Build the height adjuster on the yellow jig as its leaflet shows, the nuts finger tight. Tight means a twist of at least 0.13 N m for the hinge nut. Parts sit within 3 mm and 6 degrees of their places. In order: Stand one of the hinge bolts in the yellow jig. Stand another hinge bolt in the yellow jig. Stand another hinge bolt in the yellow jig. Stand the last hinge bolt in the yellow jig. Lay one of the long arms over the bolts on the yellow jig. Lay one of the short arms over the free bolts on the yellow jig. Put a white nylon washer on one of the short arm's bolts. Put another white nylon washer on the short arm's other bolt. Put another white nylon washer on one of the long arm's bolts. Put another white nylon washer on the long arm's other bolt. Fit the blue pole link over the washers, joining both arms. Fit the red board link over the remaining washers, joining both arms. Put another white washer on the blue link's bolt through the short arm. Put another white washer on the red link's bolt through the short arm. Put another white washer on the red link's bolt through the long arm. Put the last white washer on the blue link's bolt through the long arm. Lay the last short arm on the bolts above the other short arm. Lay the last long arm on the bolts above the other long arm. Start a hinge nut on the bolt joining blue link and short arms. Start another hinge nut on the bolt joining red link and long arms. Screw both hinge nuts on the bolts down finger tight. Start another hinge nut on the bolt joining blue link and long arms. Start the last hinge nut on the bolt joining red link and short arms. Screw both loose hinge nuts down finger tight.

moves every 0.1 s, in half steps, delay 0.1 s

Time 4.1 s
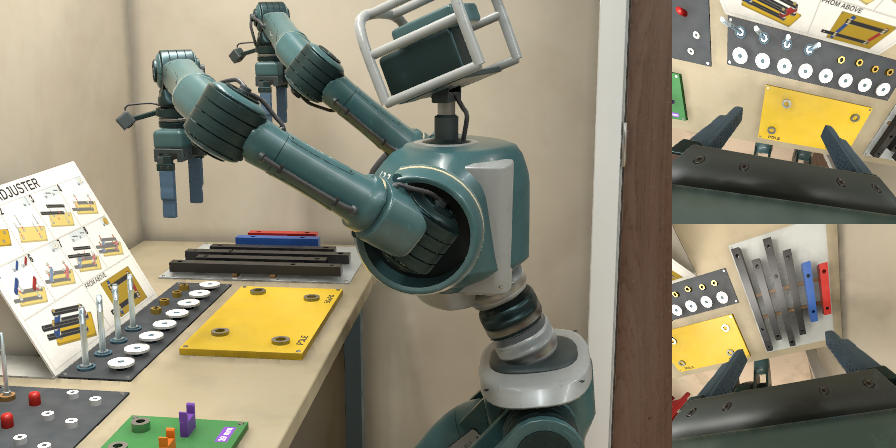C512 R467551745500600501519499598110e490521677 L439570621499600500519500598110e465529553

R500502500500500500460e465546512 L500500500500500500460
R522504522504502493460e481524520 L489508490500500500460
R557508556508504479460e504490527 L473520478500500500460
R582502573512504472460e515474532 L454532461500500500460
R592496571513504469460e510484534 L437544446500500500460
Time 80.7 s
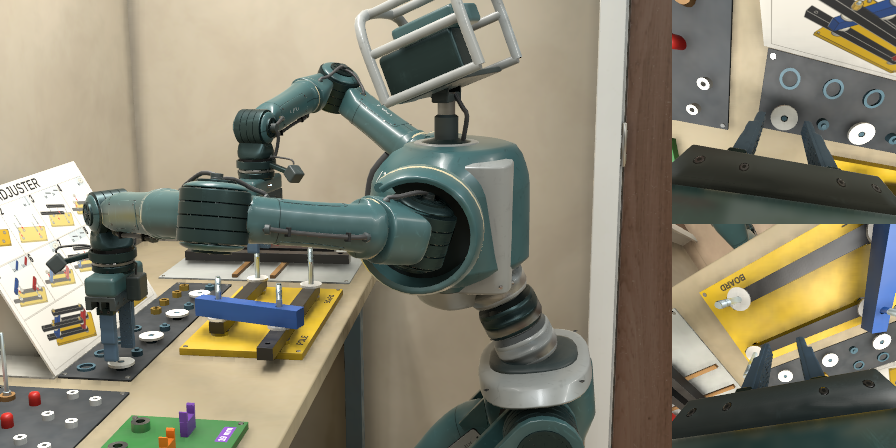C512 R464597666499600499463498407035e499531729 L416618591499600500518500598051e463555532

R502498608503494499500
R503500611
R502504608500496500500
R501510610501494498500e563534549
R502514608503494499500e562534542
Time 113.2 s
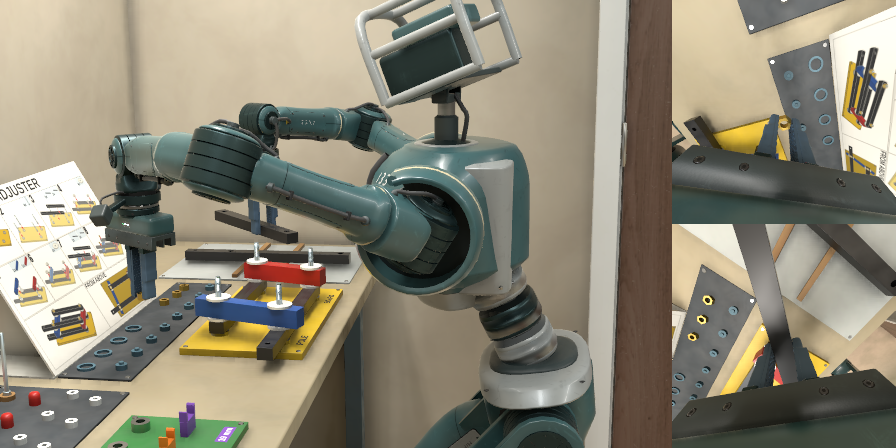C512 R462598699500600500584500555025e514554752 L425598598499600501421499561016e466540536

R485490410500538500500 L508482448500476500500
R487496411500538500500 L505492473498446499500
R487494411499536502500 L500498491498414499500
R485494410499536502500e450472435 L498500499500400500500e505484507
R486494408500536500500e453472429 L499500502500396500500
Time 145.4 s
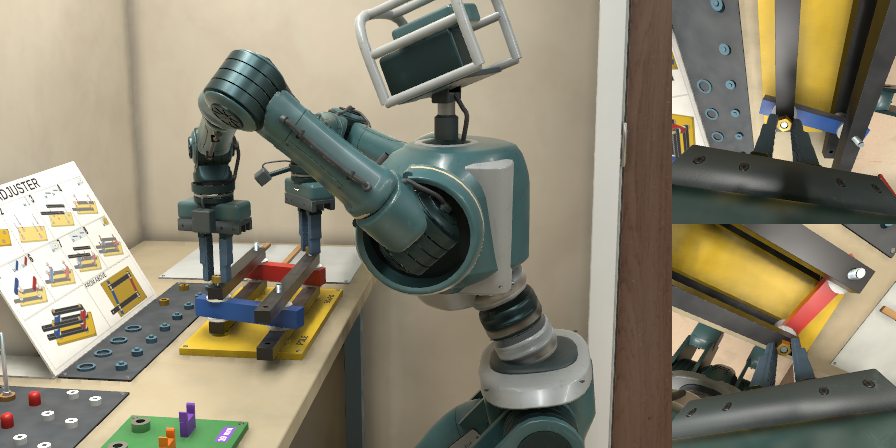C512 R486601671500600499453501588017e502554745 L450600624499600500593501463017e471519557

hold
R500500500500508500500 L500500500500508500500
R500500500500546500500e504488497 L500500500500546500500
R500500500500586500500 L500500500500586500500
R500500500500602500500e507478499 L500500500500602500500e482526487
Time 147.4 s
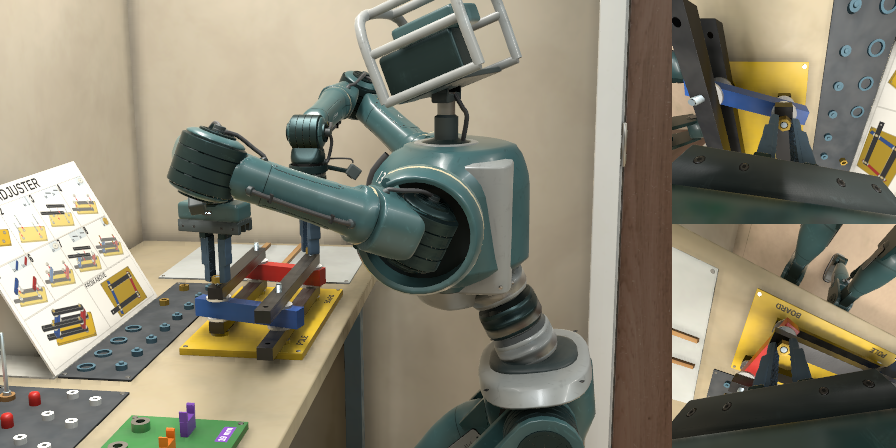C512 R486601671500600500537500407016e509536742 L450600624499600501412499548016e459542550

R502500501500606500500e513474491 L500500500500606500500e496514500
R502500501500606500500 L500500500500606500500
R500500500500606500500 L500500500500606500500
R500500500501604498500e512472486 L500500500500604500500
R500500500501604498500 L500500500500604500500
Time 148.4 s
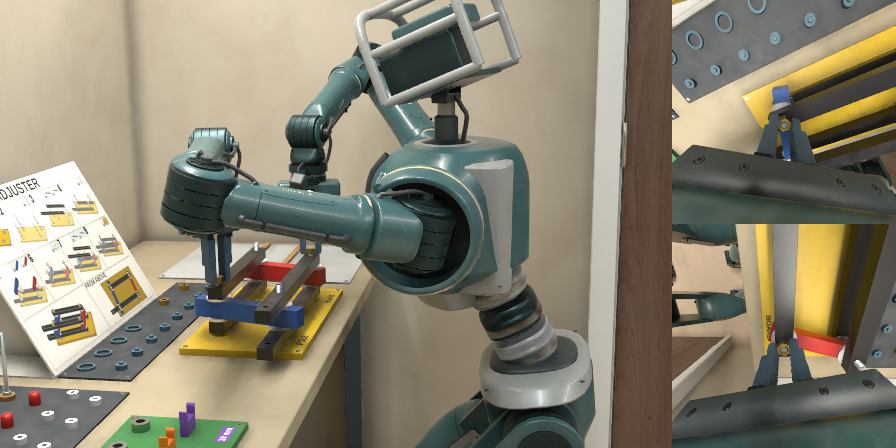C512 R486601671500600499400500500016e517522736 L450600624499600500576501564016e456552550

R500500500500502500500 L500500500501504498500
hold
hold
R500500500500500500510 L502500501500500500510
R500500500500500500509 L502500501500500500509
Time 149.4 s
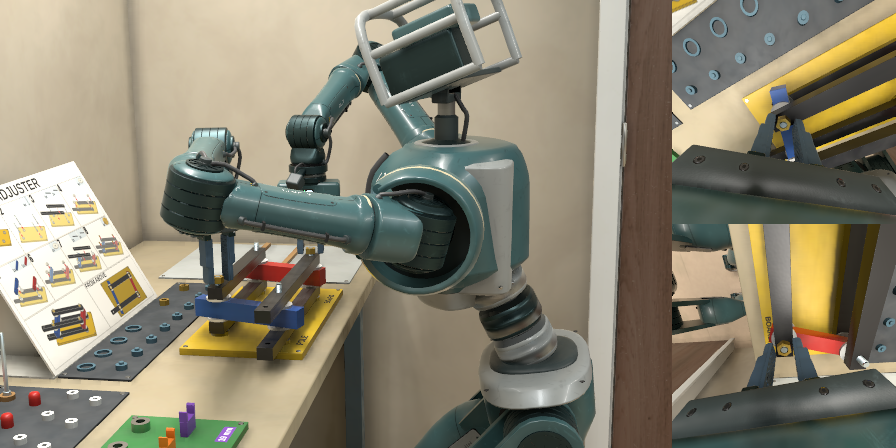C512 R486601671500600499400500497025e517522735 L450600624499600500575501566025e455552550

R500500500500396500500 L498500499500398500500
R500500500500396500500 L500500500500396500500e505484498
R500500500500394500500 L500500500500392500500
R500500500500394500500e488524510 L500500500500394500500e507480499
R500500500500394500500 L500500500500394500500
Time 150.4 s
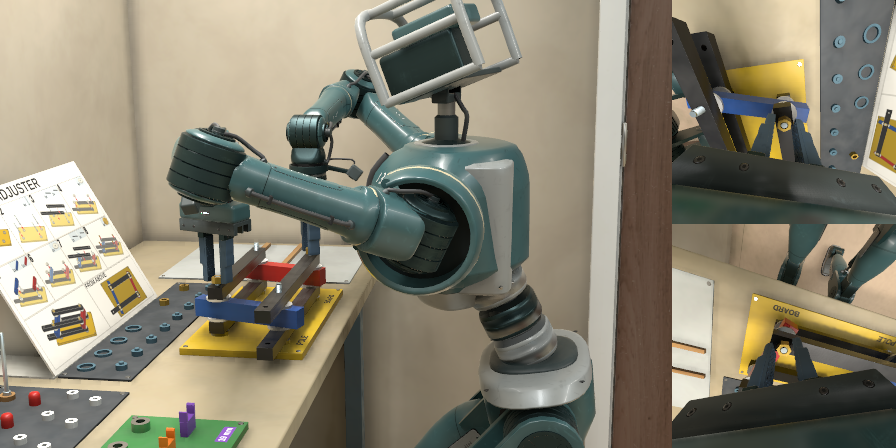C512 R486601671500600500542500409025e510535742 L450600624499600500410499543025e459543550

R500500500500394500500 L500500500500394500500
R500500500500396500500 L500500500500396500500
R498502499500394500500e493520505 L500500500500394500500
R500500500500396500500 L498500499500394500500e513474502
R500500500500396500500 L500500500500394500500
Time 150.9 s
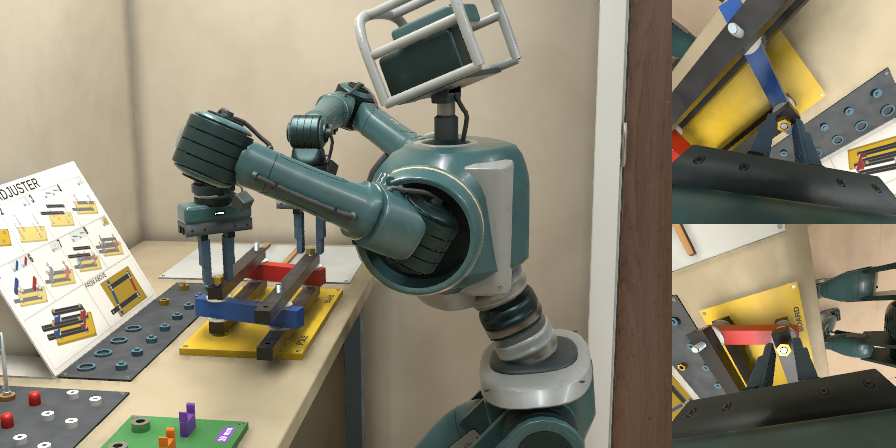C512 R486602671499600500599501487025e507542743 L450600624499600501416500446025e461537551

R500500500500394500500 L500500500500394500500
R500500500501394498500e490520502 L500500500500394500500
R500500500500394500500 L500500500500394500500
R500500500500394500500e495518502 L500500500500394500500e517468511
R500500500500396500500 L500498500500396500500
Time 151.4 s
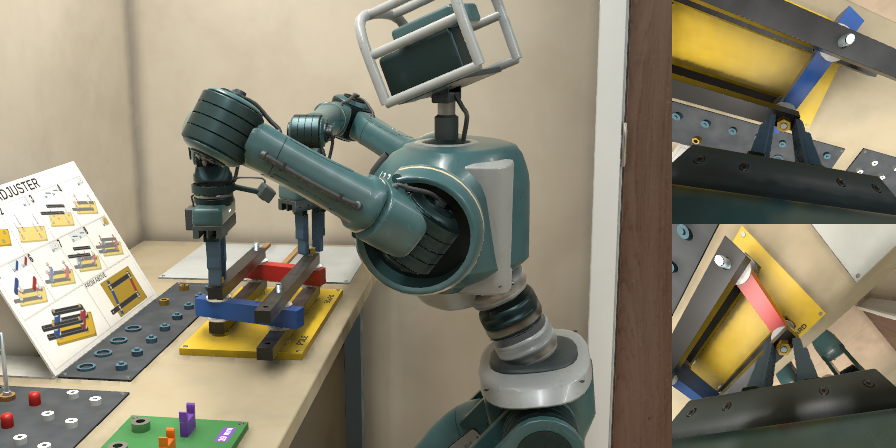C512 R486601671499600499563501577025e505548744 L450600624499600501501501400025e464531552

R500500500500396500500 L500498500500396500500
R500500500500396500500e495516502 L498500499500396500500
R500500500500394500500 L498500499500394500500
R500500500500402500500 L500500500500402500500
R500502500500440500500 L500500500500440500500
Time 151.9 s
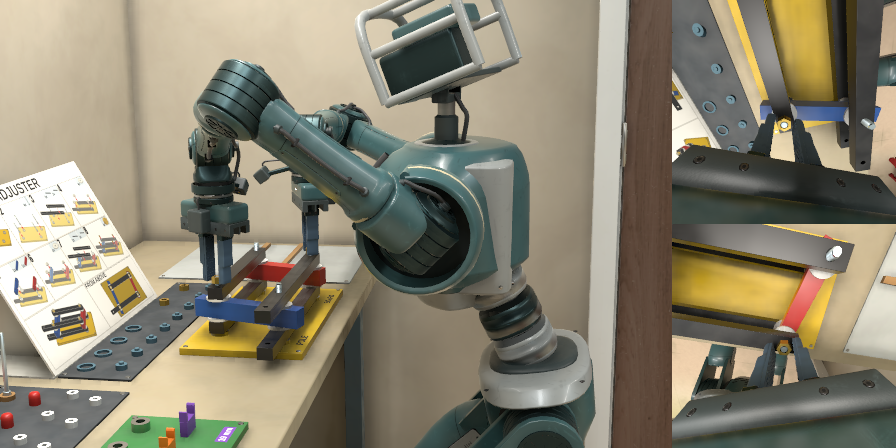C512 R486601671500600499470501595025e503553745 L450600624499600501585501447025e469522555

R498500499500478500500 L500500500500480500500
hold
R500500500500500500482 L500500500500500500482
hold
hold
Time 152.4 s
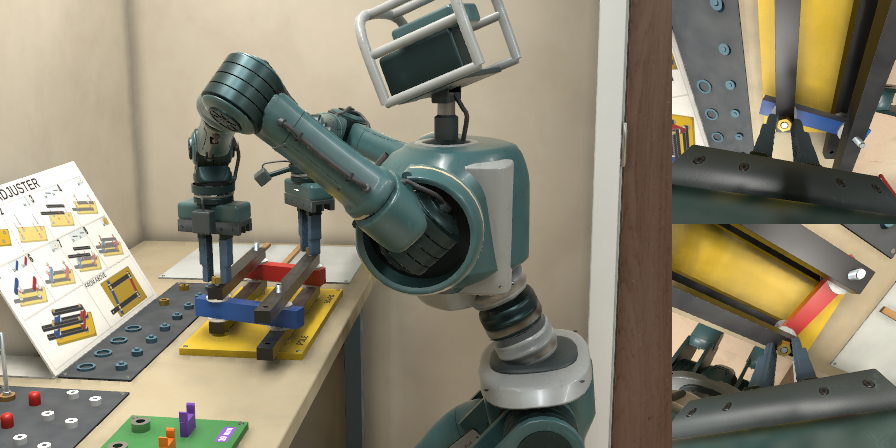C512 R486601671500600499453501588019e502555745 L450600624499600500593501463017e471520557

hold
R500500500500508500500 L500500500500508500500
R500500500500546500500e505484498 L500500500500546500500
R500500500500586500500 L500500500500584500500
R500500500501602498500 L500500500500600500500e484524487
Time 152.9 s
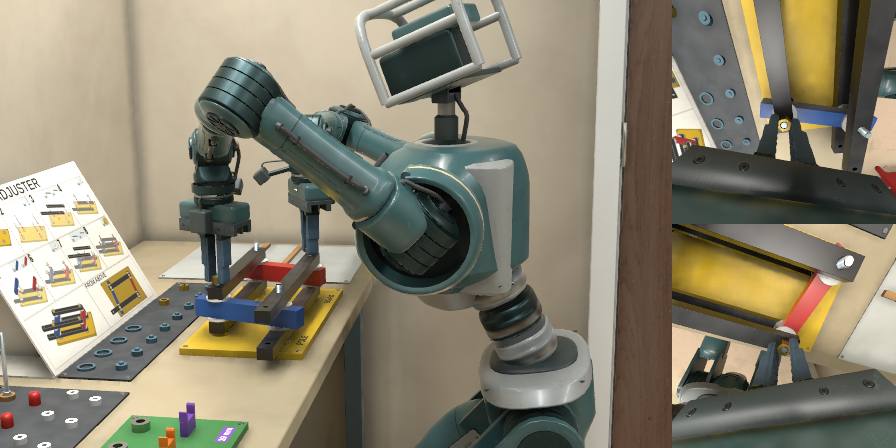C512 R486601671499600499475501597017e503553745 L450600624499600500581501442016e470522556

R500500500500604500500 L500500500498606499500
R500500500500604500500e509478500 L502500501498606499500
R500500500500606500500 L501500498500604500500
R500500500500606500500 L501500498500604500500
R500500500500604500500e508480497 L500500500500606500500
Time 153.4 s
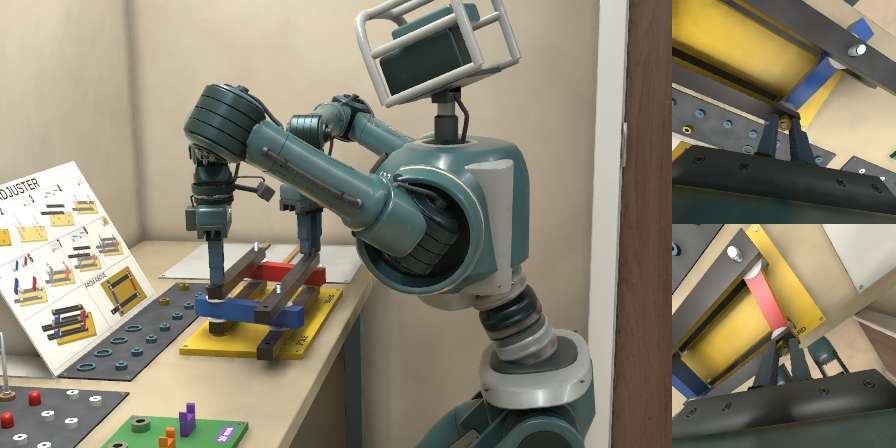C512 R486601671499600499568501573016e505548744 L450600624499600501495501400016e465529552

R500500500500604500500 L500500500498606499500e489522495
R500502500500606500500 L500500500500606500500
R500502500500606500500 L501500498500604500500
R500502500500606500500e509476496 L501500498500604500500e490520497
R500502500500604500500 L500500500500604500500
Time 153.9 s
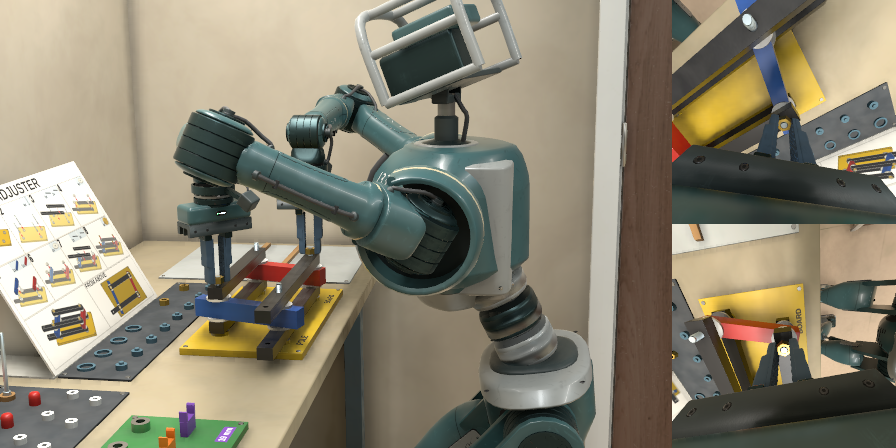C512 R486601671500600500598500481016e507543743 L450600624499600501413500451016e461537550

R503502499500604500500 L500500500500606500500
R500502500500604500500e510478494 L500500500500604500500
R500502500500606500500 L500500500499606502500
R500502500500606500500 L500500500499606502500e494514499
R500502500500606500500 L500500500500606500500
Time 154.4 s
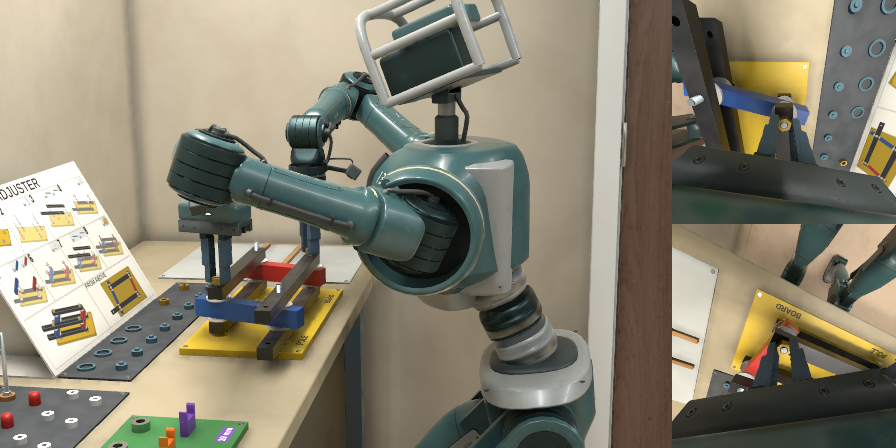C512 R486602671500600500537500407016e509537742 L450600624499600501412499547016e459543550

R500502500500606500500 L500500500500606500500
R500502500500606500500e513472488 L500500500500606500500e496516500
R500502500500606500500 L500500500500606500500
R500502500500606500500 L500500500500606500500
R500502500500604500500 L500500500500606500500
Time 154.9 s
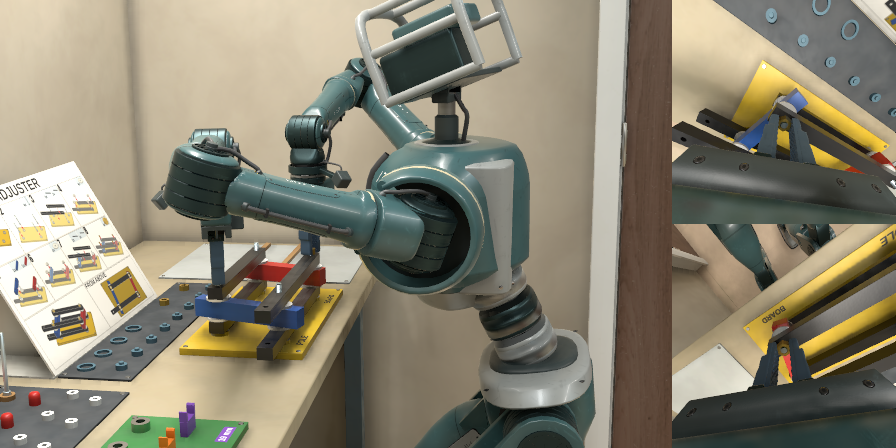C512 R486602671500600499441500419016e512530740 L450600624499600500493500600016e457548550

R500502500500606500500e515468483 L499500502500608500500e496512500
R500502500502606501500 L499500502500604500500
R502502501500600500500 L500500500500598500500
R502502501500562500500 L500500500500562500500
L501500503500522500500
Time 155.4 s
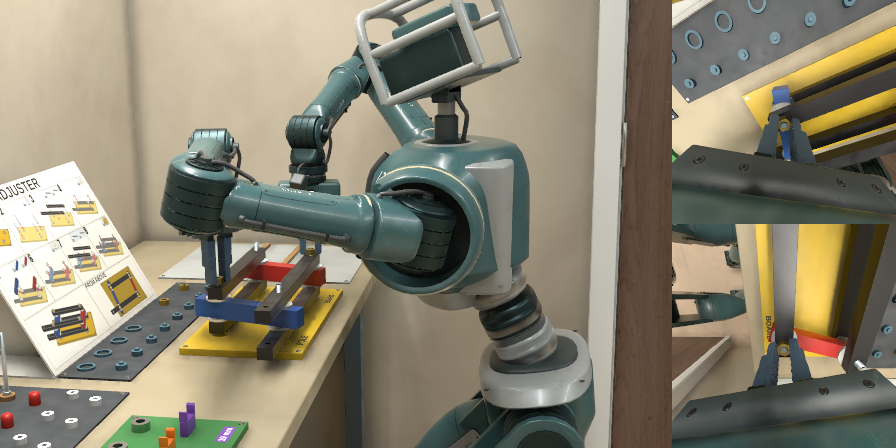C512 R486602671500600499400500500016e517522736 L450600624499600500577501564016e456552550

R500502500501502498500
hold
R500502500500498500510 L500500500503498499510
R502502501500498500509 L500500500503498499509
hold
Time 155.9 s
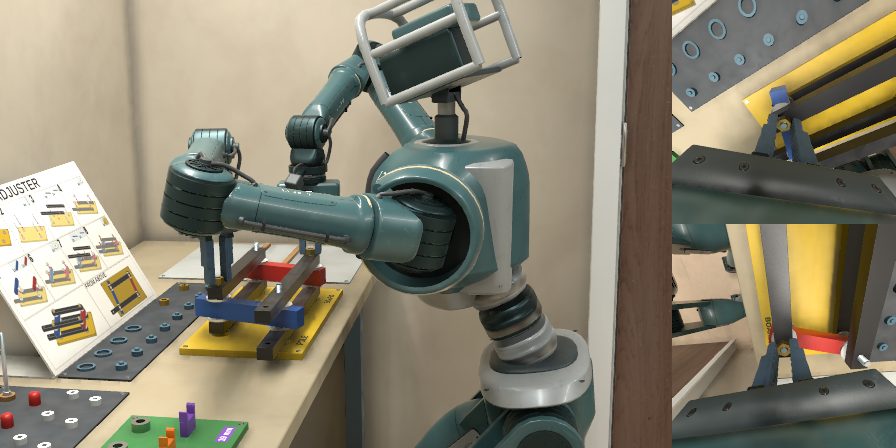C512 R486602671500600499400500504022e517521735 L450600624499600500579501561024e455553550

hold
R500498500500492500500 L500500500500494500500
R498498499500456500500 L500500500500456500500
R498500499500416500500 L500500500500416500500e505482498
R500500500500398500500 L500500500500398500500
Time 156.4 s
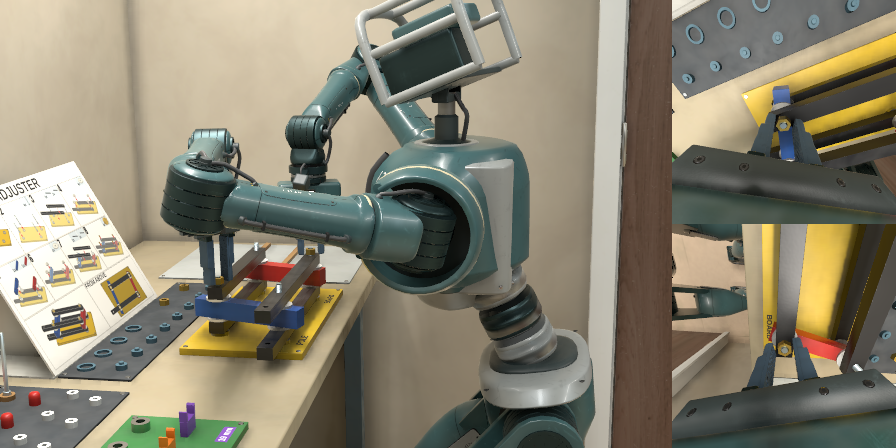C512 R486602671500600499402500481025e516523736 L450600624499600500563500578025e456552550

R500500500500394500500e487526513 L500500500500394500500
R500500500500394500500 L500500500500394500500
R500500500500394500500 L500500500500394500500e506480501
R500500500500394500500 L500500500500394500500
R500500500500396500500e491522509 L500500500500396500500
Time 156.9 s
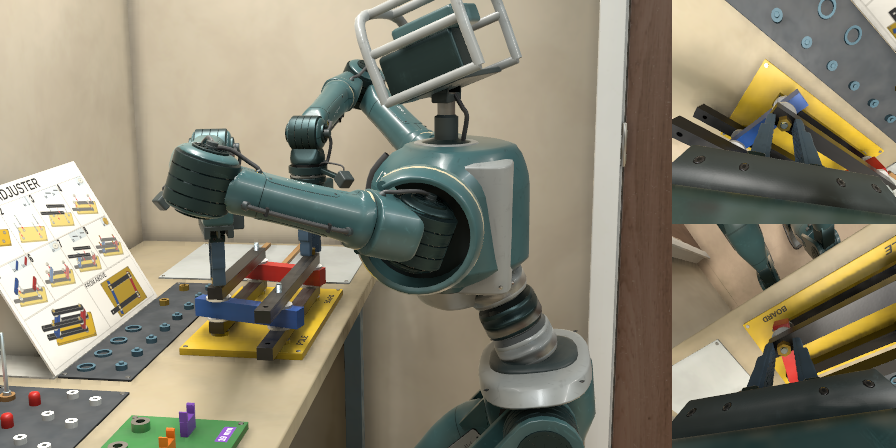C512 R486602671500600500464500407025e512531740 L450600624499600500468500595025e457547550

R500500500500394500500 L500500500501394498500
R500500500500396500500 L500500500500394500500e509476500
R500500500500396500500 L500500500500396500500
R500500500498394499500e492520507 L500500500500396500500
R498502499498396499500 L500500500500396500500
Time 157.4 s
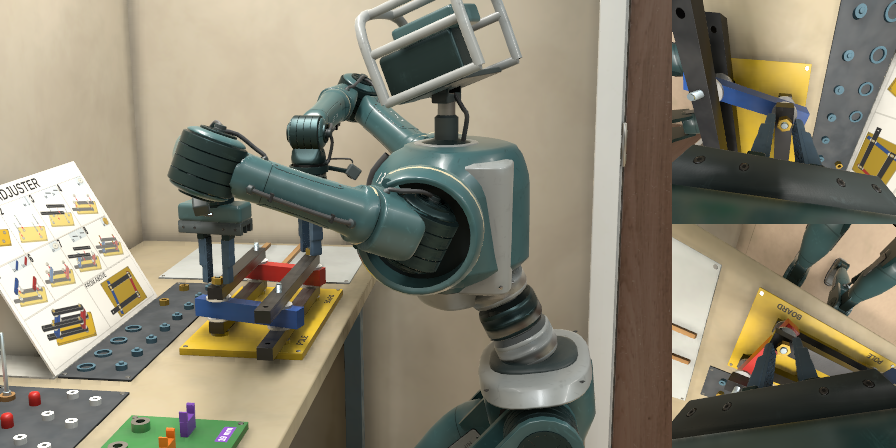C512 R487602671500600500560500420025e509537742 L450601624499600500403499523025e459542550

R500500500500396500500 L500500500500396500500
R500500500500394500500 L500500500500394500500
R500500500500394500500e494518504 L498500499500394500500e513474504
R500500500500394500500 L500500500500394500500
R500500500500396500500 L500498500500396500500
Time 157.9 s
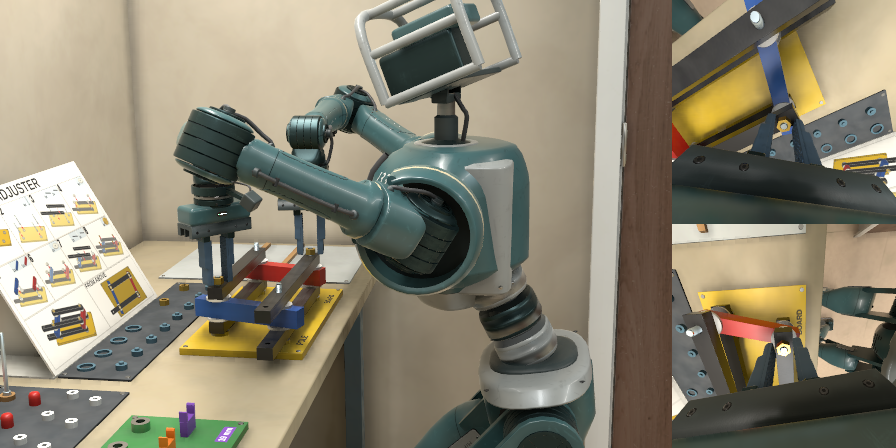C512 R486602671500600500600500508025e506543743 L450601624499600500428500430025e462536551

R500500500500396500500e494518504 L500498500500394500500
R500500500500394500500 L500500500500392500500
R500500500500394500500 L500500500500396500500e515470510
R500502500500396500500 L498500499500396500500
R500500500500396500500e495516502 L500500500500396500500
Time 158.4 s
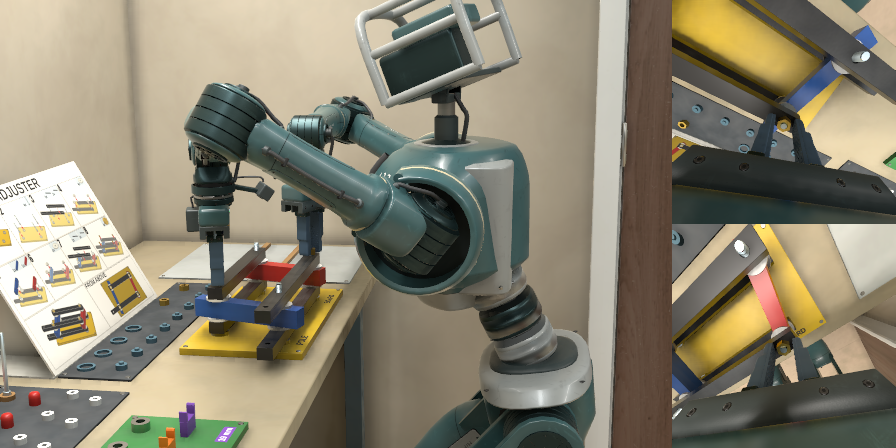C512 R486602671499600499547501588025e504549744 L450600624499600501521501402025e465529553

R500500500500394500500 L500500500500394500500
R500500500500396500500 L500500500500396500500
R500500500500404500500e494514499 L500500500500404500500
R500500500500440500500 L500500500500440500500
hold
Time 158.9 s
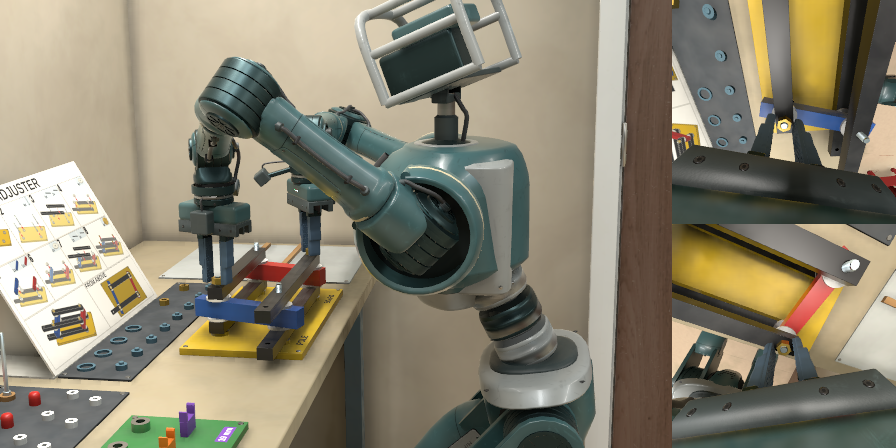C512 R486602671500600499456501590025e503554745 L450601624499600500591501459025e470522556

hold
R498500499500500500482 L500500500500500500482
hold
R500500500
hold
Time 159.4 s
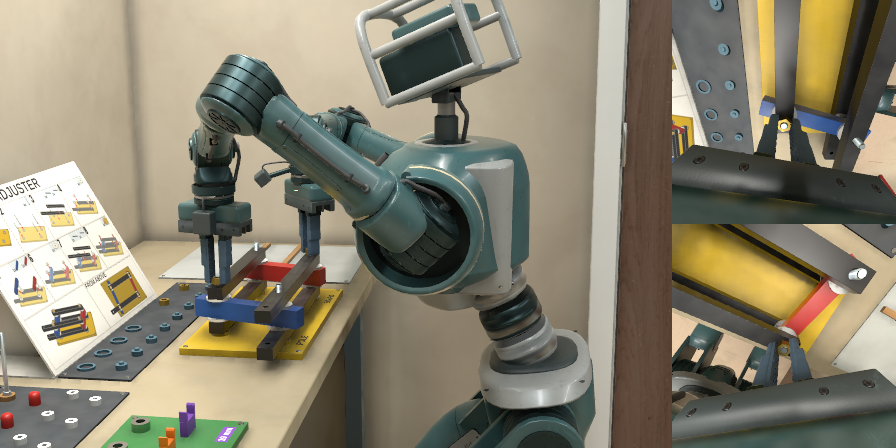C512 R486602671500600499453501588017e502554745 L450601624499600500593501463016e470521556

R500500500500508500500 L500500500500508500500
R500500500500546500500 L500500500500546500500
R500500500500584500500 L500500500500584500500
R500500500500602500500e507478499 L500500500500602500500e484526487
R500500500500604500500 L500500500500604500500
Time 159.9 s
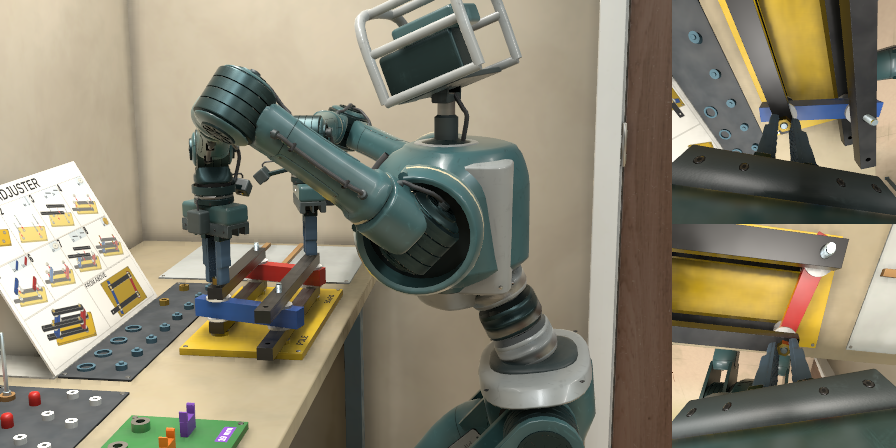C512 R486602671499600499494501600017e503553745 L450601624499600501568501427016e468524555

R500500500500606500500 L500500500500606500500
R500500500501604498500e507478499 L500500500500604500500
R502500501500604500500 L500500500500604500500
R502500501500606500500 L500500500500606500500e487522494
R500500500500606500500 L500500500500606500500
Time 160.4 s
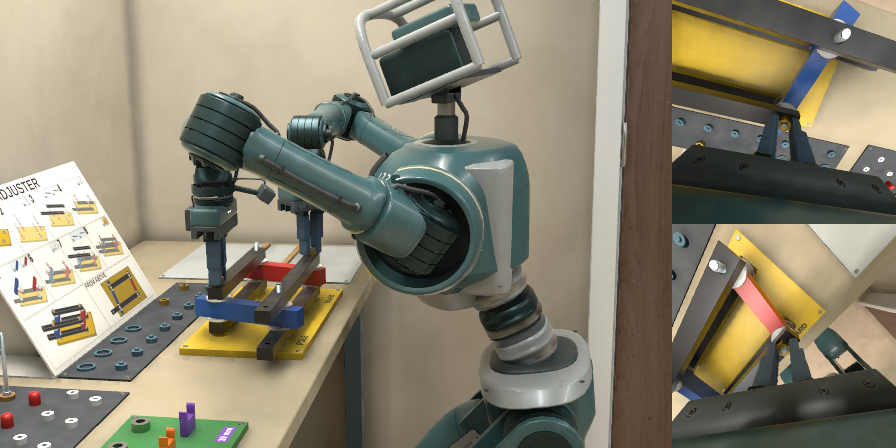C512 R486602671499600499581501558017e505547744 L450601624499600501475500403016e464532552

R500500500500606500500e507478495 L500500500500606500500
R500500500500606500500 L500500500500606500500
R500500500500604500500 L500500500500604500500
R500502500500606500500e509476496 L500500500500606500500e493518496
R500502500500606500500 L500500500500606500500
